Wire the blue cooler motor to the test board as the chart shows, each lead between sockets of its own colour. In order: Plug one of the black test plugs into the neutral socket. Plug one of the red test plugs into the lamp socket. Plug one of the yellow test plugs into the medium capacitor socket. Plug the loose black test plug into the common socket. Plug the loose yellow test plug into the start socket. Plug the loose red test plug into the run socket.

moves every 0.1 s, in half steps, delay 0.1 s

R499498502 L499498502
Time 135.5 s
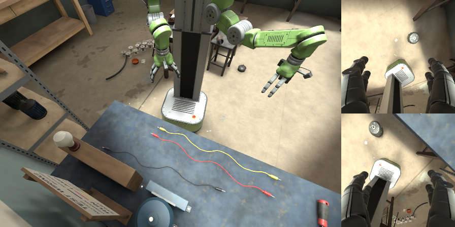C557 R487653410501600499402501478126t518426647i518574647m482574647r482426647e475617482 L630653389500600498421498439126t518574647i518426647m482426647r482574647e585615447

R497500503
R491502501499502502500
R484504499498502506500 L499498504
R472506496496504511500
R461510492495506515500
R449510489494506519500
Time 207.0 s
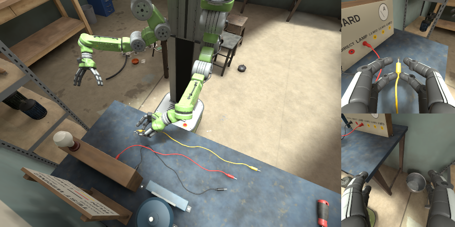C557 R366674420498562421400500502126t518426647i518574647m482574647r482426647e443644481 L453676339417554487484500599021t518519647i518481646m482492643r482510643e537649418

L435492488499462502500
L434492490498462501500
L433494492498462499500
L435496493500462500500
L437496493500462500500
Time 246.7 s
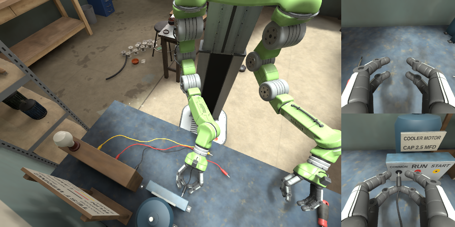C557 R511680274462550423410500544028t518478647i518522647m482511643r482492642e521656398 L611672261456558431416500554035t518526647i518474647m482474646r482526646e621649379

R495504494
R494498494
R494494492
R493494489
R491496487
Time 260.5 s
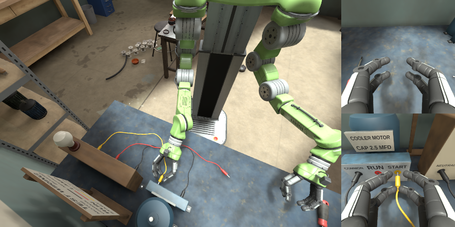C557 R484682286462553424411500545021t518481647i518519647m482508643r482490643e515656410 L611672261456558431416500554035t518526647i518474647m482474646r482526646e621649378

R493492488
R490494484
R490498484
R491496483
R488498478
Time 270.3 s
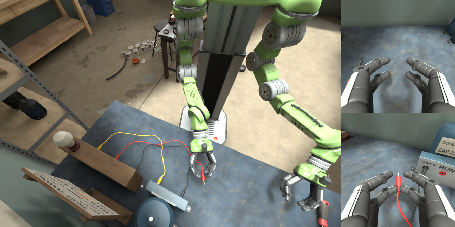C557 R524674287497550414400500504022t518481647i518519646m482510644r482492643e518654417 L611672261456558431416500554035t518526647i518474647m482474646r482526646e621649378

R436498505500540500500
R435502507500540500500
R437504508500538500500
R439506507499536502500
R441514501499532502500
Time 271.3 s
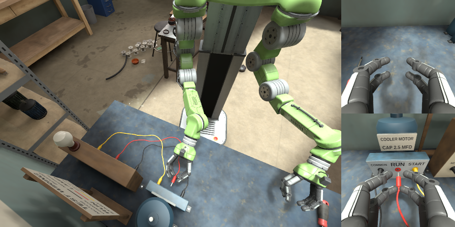C557 R499680284461550422410500545022t518481647i518519646m482510644r482492643e518656409 L611672261456558431416500554035t518526647i518474647m482474646r482526646e621649378

hold
hold
hold
R499496496
R497496489
R495500488
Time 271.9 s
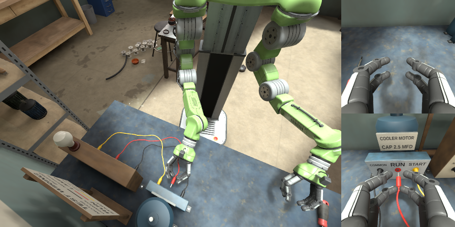C557 R499679282461550422410500544022t518481647i518519646m482510644r482492643e518656408 L611672261456558431416500554035t518526647i518474647m482474646r482526646e621649378

R494506492
R495506494
R495504494
R495504494
R495504494
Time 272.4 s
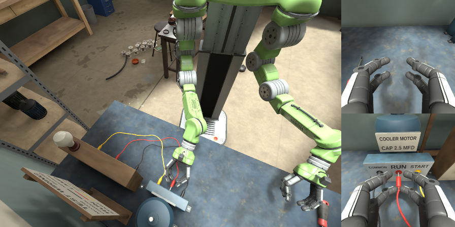C557 R498681280461550422410500544022t518481647i518519646m482510644r482492643e518656405 L611672261456558431416500554035t518526647i518474647m482474646r482526646e621649378

R494500492
R494494492
R493490488500500500500
R490494484
R489498482
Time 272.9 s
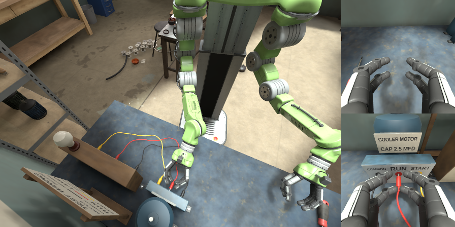C557 R496681277461550423410500545022t518481647i518519646m482510643r482492643e517655403 L612672262456557431416500554035t518526647i518474647m482474646r482526646e621649378

R491496483
R487496479
R486498477
R489500482
R490498484
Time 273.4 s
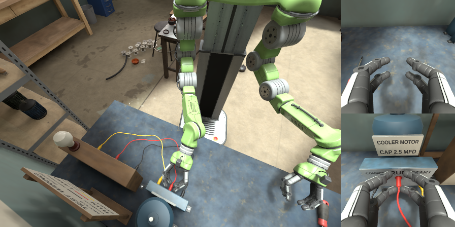C557 R496681276461551423410499545022t518481647i518519646m482511642r482492642e517654400 L612672262456557431416500554035t518526647i518474647m482474646r482526646e621649378

R494498492
R498498499
R501498504
R502498507
R502498507
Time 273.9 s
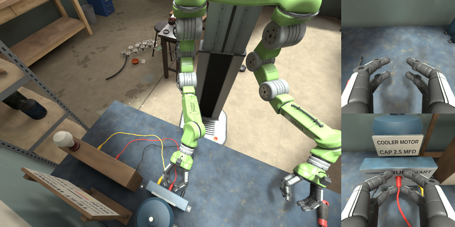C557 R496681276461551423410500545022t518481647i518519646m482510643r482492642e517655402 L611672261456558431416500554035t518526647i518474647m482474646r482526646e621649378

R502498507
hold
hold
Rt500498500i500502500m500507502r500493502
Rt500494500i500507500m500520503r500478504
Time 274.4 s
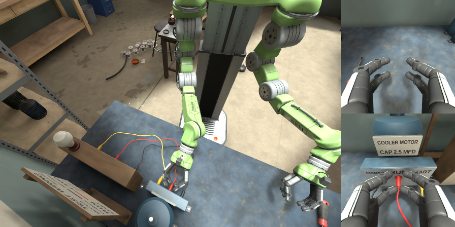C557 R496680276461550422410500545023t518481647i518519646m482510644r482492643e517655402 L611672261456558431416500554035t518526647i518474647m482474646r482526646e621649378

Rt500494500m500523504r500475505
Rm500515502r500482503
Ri500502500m500503500r500496500
Rm500497499r500503499
R499498502m500496500r500504500
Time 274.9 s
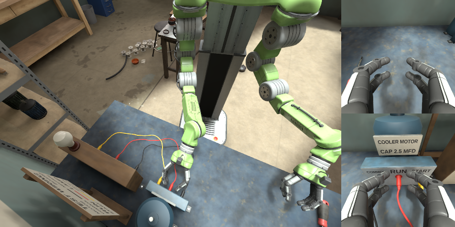C557 R496681277461550423410500545035t518475647i518525646m482527646r482472647e517655403 L611672261456558431416500554035t518526647i518474647m482474646r482526646e621649379

R502486507r500503500
R507472517
R516452536505500497500
R527438556507500496500
R533428571512500495500
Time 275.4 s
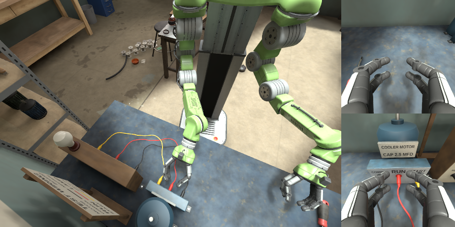C557 R501670286462553424410500544035t518475647i518525646m482525647r482474647e518653407 L611672261456558431416500554035t518526647i518474647m482474646r482526646e621649379

R537430578515500492500
R537438576513502491500e503484530
R533450569510502495500e503496524
R523466549507500498500e501498517
R512480529e501496511
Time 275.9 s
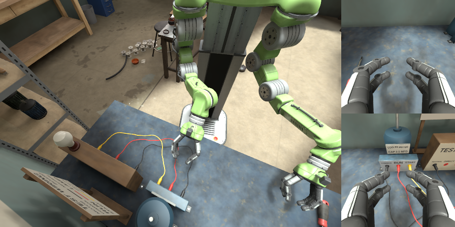C557 R509657302465561429410500544035t518475647i518525646m482525647r482474647e518650416 L611672261456558431416500554035t518526647i518474647m482474646r482526646e621649378

Re501496504
hold
hold
hold
R499498504
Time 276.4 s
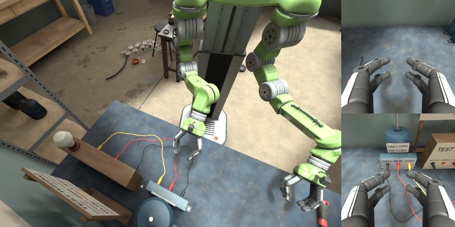C557 R509657303465562429410500544035t518475647i518525646m482525647r482474647e518649416 L611672261456558431416500554035t518526647i518474647m482474646r482526646e621649378

hold
hold
hold
hold
hold
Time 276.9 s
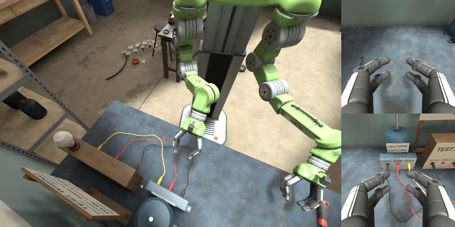C557 R509657303465562429410500544035t518475647i518525646m482525647r482474647e518649417 L611672261456558431416500554035t518526647i518474647m482474646r482526646e621649378

done
